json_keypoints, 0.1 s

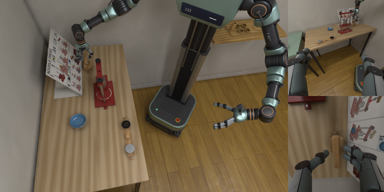R 394 -659 116, 0 0 -100, 65 -76 0, 36, tips 0 -27 146, 12 26 147, -12 26 147. L 444 300 255, 29 -86 -41, -96 -27 -11, 126, tips 0 75 145, 12 -74 147, -12 -74 147. Base. Camera 1066 151 1152, -49 -23 -84, -49 87 5
{"right": {"points": [394.0, -658.3, 236.1, 375.8, -637.4, 116.1, 411.8, -679.9, 116.1], "thumb": [0.0, -26.7, 145.9], "index": [11.5, 26.3, 146.8], "middle": [-11.5, 25.7, 146.9]}, "left": {"points": [409.1, 404.0, 304.5, 374.4, 280.8, 246.6, 514.1, 320.2, 263.3], "thumb": [0.0, 75.1, 145.4], "index": [11.5, -74.1, 146.5], "middle": [-11.5, -74.1, 146.5]}, "base": [0.0, 0.0, 0.000]}

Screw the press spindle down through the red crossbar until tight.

{"right": {"points": [394.4, -658.2, 236.4, 379.3, -640.9, 116.4, 409.1, -676.1, 116.4], "thumb": [0.0, -21.2, 145.9], "index": [11.5, 21.3, 146.8], "middle": [-11.5, 20.3, 146.9]}, "left": {"points": [409.5, 403.9, 304.5, 374.6, 280.8, 246.7, 514.4, 320.2, 263.0]}, "base": [-0.1, 0.1, 0.000]}
